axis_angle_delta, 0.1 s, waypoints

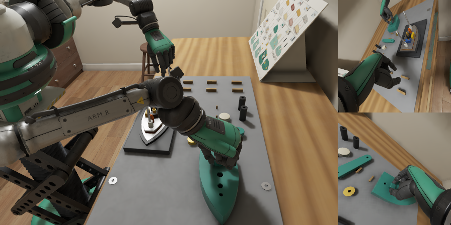R 632 -155 59, 0 7 -100, 100 10 0, 4, tips 15 33 124, 16 59 125, 6 44 71, -10 40 63, -21 40 57. L 427 199 90, 0 0 -100, -68 73 0, 13, tips 15 -28 125, 15 -66 126, 7 -44 73, -9 -40 66, -21 -39 59. Base. Camera 615 -492 442, -19 78 -60, 98 18 -9

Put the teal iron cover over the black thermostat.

right position: -0.3 0.3 2.0; rotation: 0.25 -0.13 -0.96 0.8; gripper: 0.0; thumb: 0.3 2.7 -1.1; index: 0.5 -2.4 -1.1; middle: 0.0 0.0 -0.3; ring: 0.0 0.0 -0.3; little: 0.0 0.0 -0.3
left position: 0.0 0.0 0.0; rotation: 0.09 0.98 0.17 0.5; gripper: 1.2; thumb: 0.0 -0.1 0.0; index: 0.0 0.0 0.0; middle: 0.0 0.0 0.0; ring: 0.0 0.0 0.0; little: 0.0 0.0 0.0
base: 0.1 -0.1 0.0
